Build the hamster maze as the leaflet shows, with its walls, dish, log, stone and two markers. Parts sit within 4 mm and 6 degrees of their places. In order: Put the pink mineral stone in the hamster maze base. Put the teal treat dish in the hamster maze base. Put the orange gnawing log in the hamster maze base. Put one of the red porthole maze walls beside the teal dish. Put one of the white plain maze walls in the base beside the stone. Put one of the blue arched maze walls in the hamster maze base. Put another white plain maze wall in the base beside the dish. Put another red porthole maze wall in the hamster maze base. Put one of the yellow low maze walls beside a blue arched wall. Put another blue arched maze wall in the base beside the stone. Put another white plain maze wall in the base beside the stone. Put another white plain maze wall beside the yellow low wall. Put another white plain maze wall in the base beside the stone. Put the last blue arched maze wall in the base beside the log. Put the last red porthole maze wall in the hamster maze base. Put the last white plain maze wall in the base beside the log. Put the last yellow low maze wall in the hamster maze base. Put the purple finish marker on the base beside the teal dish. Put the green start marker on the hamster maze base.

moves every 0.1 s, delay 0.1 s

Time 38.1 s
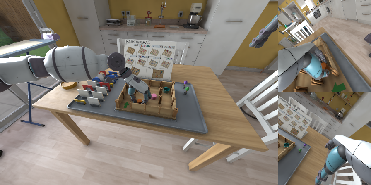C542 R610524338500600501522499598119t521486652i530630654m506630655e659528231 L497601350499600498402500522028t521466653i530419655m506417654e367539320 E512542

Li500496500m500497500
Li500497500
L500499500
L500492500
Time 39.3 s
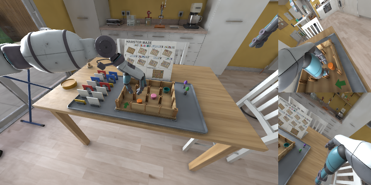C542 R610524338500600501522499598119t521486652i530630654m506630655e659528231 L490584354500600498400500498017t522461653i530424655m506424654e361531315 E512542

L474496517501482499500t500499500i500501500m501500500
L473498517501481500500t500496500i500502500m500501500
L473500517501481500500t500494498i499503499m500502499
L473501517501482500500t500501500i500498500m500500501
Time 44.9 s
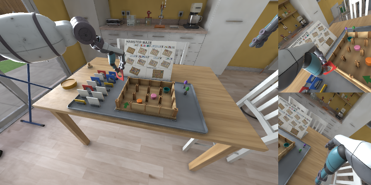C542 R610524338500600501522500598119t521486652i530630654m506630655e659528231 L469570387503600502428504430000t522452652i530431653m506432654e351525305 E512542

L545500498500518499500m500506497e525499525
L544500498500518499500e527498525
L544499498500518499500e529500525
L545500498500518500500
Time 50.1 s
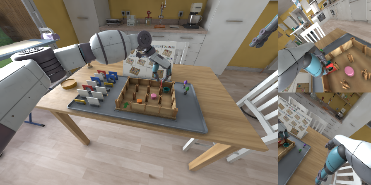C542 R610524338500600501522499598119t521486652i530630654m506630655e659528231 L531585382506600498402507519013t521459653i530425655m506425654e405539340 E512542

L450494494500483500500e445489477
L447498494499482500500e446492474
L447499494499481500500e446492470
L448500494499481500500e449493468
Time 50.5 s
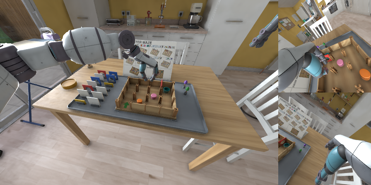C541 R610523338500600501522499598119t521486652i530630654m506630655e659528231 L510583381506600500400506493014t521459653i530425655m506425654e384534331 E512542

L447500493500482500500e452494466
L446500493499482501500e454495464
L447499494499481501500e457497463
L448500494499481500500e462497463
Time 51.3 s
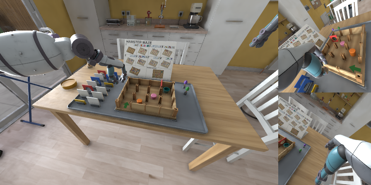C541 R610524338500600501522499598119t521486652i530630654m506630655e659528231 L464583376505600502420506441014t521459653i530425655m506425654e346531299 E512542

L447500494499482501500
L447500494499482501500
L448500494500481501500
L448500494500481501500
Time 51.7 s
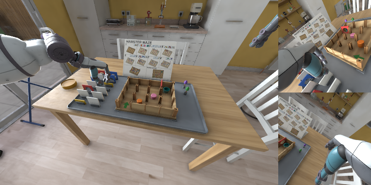C542 R610524338500600501522499598119t521486652i530630654m506630655e659528231 L441583374504600503439505421014t521459653i530425655m506425654e334533282 E512542

L448500494499482501500
L448502494499482501500
L451506495499483501500
L458510495500484501500
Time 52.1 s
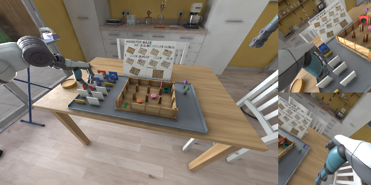C542 R610524338500600501522499598119t521486652i530630654m506630655e659528231 L419583371503600503463504407014t521459653i530425655m506425654e327534265 E512542

L472513497500488501500
L485514498500492501500
L494509500
L498503500500499501500
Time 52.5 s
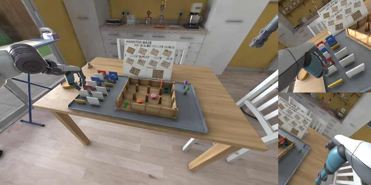C542 R610524338500600501522499598119t521486652i530630654m506630655e659528231 L408589370502600503479504402014t521459653i530425655m506425654e324534256 E512542

L500500500
hold
L501502500
L501511500
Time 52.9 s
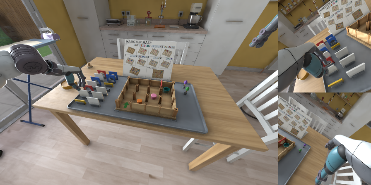C542 R610524338500600501522499598119t521486652i530630654m506630655e659528231 L408589370501600503479504402014t521459653i530425655m506425654e324534256 E512542

L500520500t500498500i500502500m500501500
L500521501t500495500i500505500m500505500
L500515501t501496499i500503499m500501500
L500508500t500499500i500501500m500501500
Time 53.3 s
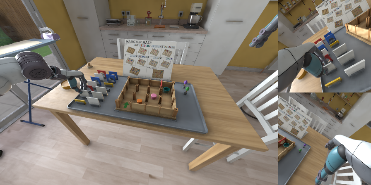C542 R610524338500600501522499598119t521486652i530630654m506630655e659528231 L408596371501600503479503402008t521456653i530428655m506428654e324535256 E512542

Li500501500
Lt500495499i500505499m500503499
Lt500500501i500501500m500501500
Lt500497500i500503500m500504500
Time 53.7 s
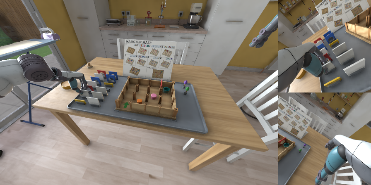C542 R610524338500600501522499598119t521486652i530630654m506630655e659528231 L408597371501600503479504402004t521454653i530431654m506428654e324535257 E512542

L500501500t500502501i500499501m500504501
hold
Lt500499500i500501500m501500500
Lt501491497i500506498m500501498
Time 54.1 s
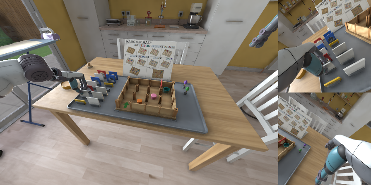C542 R610524338500600501522499598119t521486652i530630654m506630655e659528231 L408597371501600503479504402004t521456654i530430655m506432655e324535257 E512542

Lt502484495i500510497m500503498
Lt502482493i500512495m500506497
Lt502484494
hold
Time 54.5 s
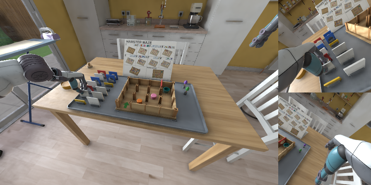C542 R610524338500600501522499598119t521486652i530630654m506630655e659528231 L408598370501600503479504402000t522452653i530433654m506432654e324535257 E512542

hold
L500491500
L500482500
L500470500500502500500
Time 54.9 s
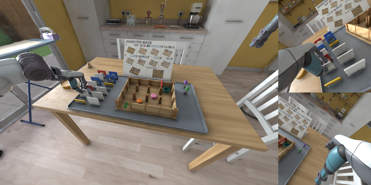C542 R610524338500600501522500598119t521486652i530630654m506630655e659528231 L408595370501600503479504402000t522452653i530433654m506432654e324535256 E512542

L502461500500504500500
L508458501500509500500
L516461503500514500500
L528468505499517500500
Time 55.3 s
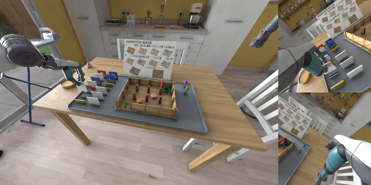C541 R610524338500600501522499598119t521486652i530630654m506630655e659528231 L410579371502600504469504405000t522452653i530433654m506432654e324533257 E512542

L538478507499518500500
L544488508500518499500
L547494508500518499500
L548498508500519499500e516497538
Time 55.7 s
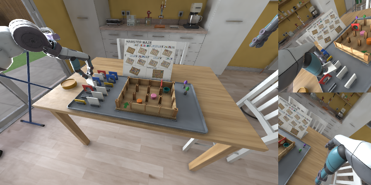C542 R610524338500600501522500598119t521486652i530630654m506630655e659528231 L427571373503600503445504416000t522452653i530433654m506432654e328533269 E512542

L548500509500519499500e518496538
L548499509500518499500e521497539
L548500508500518500500e523501540
L548500509501519500500e524502539
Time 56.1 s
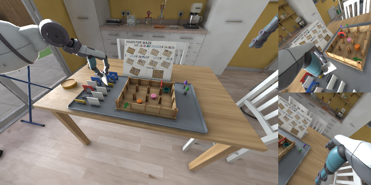C542 R610524338500600501522499598119t521486652i530630654m506630655e659529231 L448571377504600501424504435000t522452653i530433654m506432654e336533286 E512542

L548501509500519499500e527502539
L548499509500518499500e531500539
L548500508500518499500e533500538
L548501507501518499500
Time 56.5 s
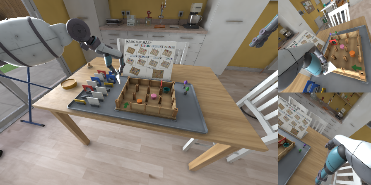C542 R610524338500600501522500598119t521486652i530630654m506630655e659529231 L468571380504600501409504459000t522452653i530433654m506432654e349533303 E512542

L548502508500518500500
L549500509500518500500
L549499509500518499500e542503534
L548500508501518499500e544502532
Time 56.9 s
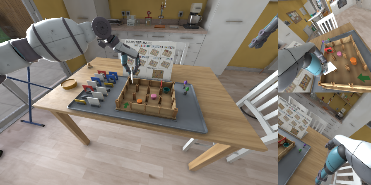C542 R610524338500600500522500598119t521486652i530630654m506630655e659528231 L490571383505600499401505485000t522452652i530433654m506432654e365535319 E512542

L547501508501518499500e549503532
L545502508501517500500e547504527
L540504507500515500500e545504523
L530506505500512500500
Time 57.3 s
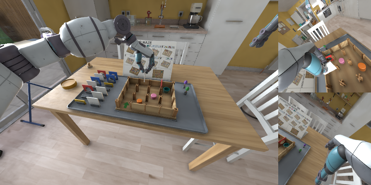C542 R610524338500600501522499598119t521486652i530630654m506630655e659528231 L509571386505600499401505511000t522452652i530433654m506432654e385535332 E512542

L518507503501508500500
L508504501
hold
L500499500500500499500
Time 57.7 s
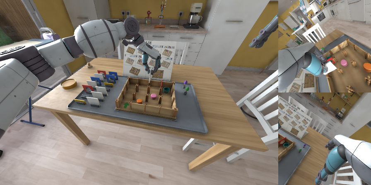C542 R610524338500600500522500598119t521486652i530630654m506630655e659528231 L516573387505600498402505521000t522452652i530433654m506432654e396537336 E512542

hold
hold
L500508500
L499514500499499499500
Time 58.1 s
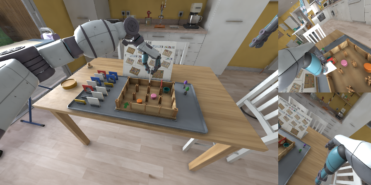C542 R610524338500600501522499598119t521486652i530630654m506630655e659528231 L516573387506600498402506521000t522452652i530433654m506432654e396538336 E512542

L499516501
L500512501
L500510500
L500509499e499501500
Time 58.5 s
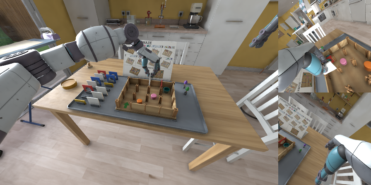C542 R610524338500600501522500598119t521486652i530630654m506630655e659528231 L516579387507600497402507520000t522452652i530433654m506432654e396541336 E512542

L500506500
hold
hold
hold
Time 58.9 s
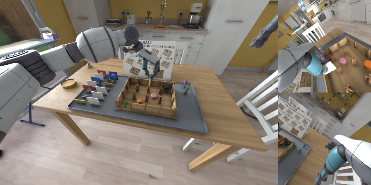C542 R610523338500600501522499598119t521486652i530630654m506630655e659528231 L516581387507600497402507520000t522452652i530433654m506432654e395541336 E512542

L500507500
L500514500
L500519500
L500520500
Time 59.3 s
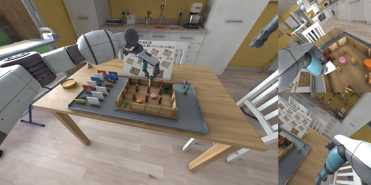C541 R610524338500600501522499598119t521486652i530630654m506630655e659528231 L516585387506600497402507520000t522452652i530433654m506432654e395543336 E512542

L500519500
L500516500t500488496i499508497m501504498e499505499
L500510500t500496499i500503499m500502499
L500505501t500501500i500499500m500499500
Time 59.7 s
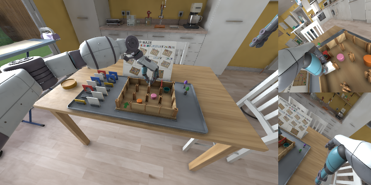C542 R610524338500600501522499598119t521486652i530630654m506630655e659528231 L516592387506600497402507520000t522453653i530433654m506432654e395547335 E512542

hold
Lt500501500i500499500m500499500
L500500500i500499500m500499500
Lt500503500i500497500m500497500
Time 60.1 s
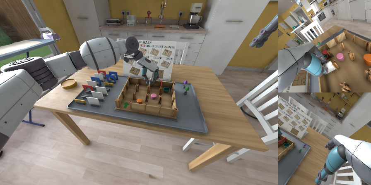C542 R610524338500600501522499598119t521486652i530630654m506630655e659528231 L516593387507600497402507520004t522455653i530431654m506430654e395547335 E512542

Lt500504500i500496500m500496500
hold
L500498500i500497500m500497500
L500491500
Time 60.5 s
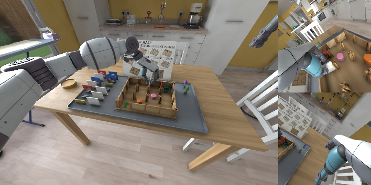C542 R610524338500600501522499598119t521486652i530630654m506630655e659528231 L516593387507600497402507520011t521458653i531427654m506426654e395547335 E512542

L499484500500499500500
L494480502500495500500i499499500
L487481504500489500500
L478485507500485500500e476487490
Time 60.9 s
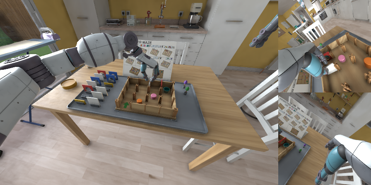C542 R610524338500600501522500598119t521486652i530630654m506630655e659528231 L514586388507600498401507515013t522458653i530425654m506425654e393545335 E512542

L471490509499482500500e470487486
L467495511499481500500t500501500e469490484
L467498511500481500500e471492484
L467499511500481501500e473493484
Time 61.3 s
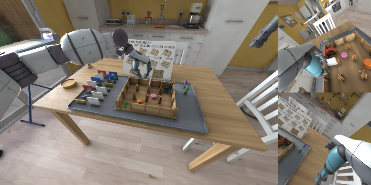C542 R610524338500600501522499598119t521486652i530630654m506630655e659528231 L502583392507600499401506488014t522459653i530425654m506425654e382540330 E512542

L467499511500481501500e473493483
L467500511500481500500e475494483
L467500511500481500500e478494484
L467499511500481501500e479494484
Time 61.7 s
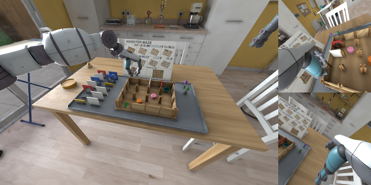C542 R610524338500600501522499598119t521486652i530630654m506630655e659528231 L488583398506600500408506460014t522459653i530425654m506425654e370537323 E512542

L467500511500481501500e480494484
L467500511500482501500e482495485
L467499511500482501500e483495485
L467501511500481501500e486496487
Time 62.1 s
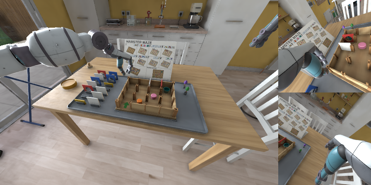C542 R610524338500600501522499598119t521486652i530630654m506630655e659528231 L474582403505600501423504437014t522459653i530425654m506425654e362534316 E512542

L468500511500481501500e486496487
L468501511500481501500e487497488
L467501512500481501500e489498489
L467501512500481501500e491498490
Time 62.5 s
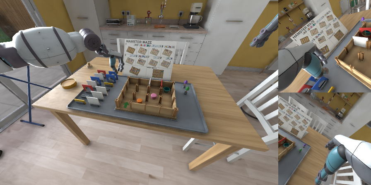C542 R610523338500600501522499598119t521486652i530630654m506630655e659528231 L459582408503600502444504417014t522459653i530425654m506425654e356532310 E512542

L468503511500481501500e492499491
L471508510500482501500e494502494
L475511509500484501500e496503496
L484512507500488501500e498503498
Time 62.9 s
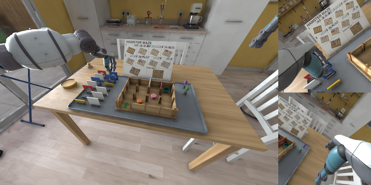C541 R610524338500600501522499598119t521486652i530630654m506630655e659528231 L446585413503600502469503405014t522459653i530425654m506425654e352533307 E512542

L492511503501492501500e500502500
L497508500501496501500
hold
hold
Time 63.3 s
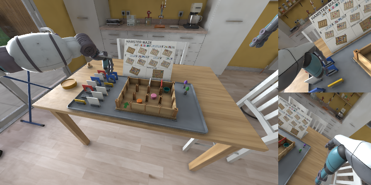C542 R610523338500600501522499598119t521486652i530630654m506630655e659528231 L443589414502600503479504402014t522459653i530425654m506425654e352534306 E512542

hold
L500511500
L500520500t500499500i500501500m500501500
L499522500499500500500t500496500i500504500m500504500
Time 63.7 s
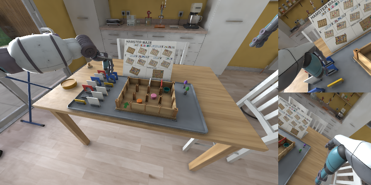C541 R610523338500600501522499598119t521486652i530630654m506630655e659528231 L443592414501600503478504402014t522459653i530425654m506425654e352534306 E512542

L500516501
L500509500t500496500i500504500m500504500
L500503500t500499500i500501500m500501500
Lt500493498i500505498m500502499
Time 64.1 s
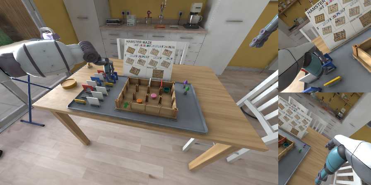C542 R610523338500600501522499598119t521486652i530630654m506630655e659528231 L443597414501600503478503402006t522455653i530429654m506429654e352537306 E512542

Lt500499500i500502500m500502500
Lt500497501i500504501m500504501
Lt500501500i500499500m500499500
Lt501493498i500503498m500500499
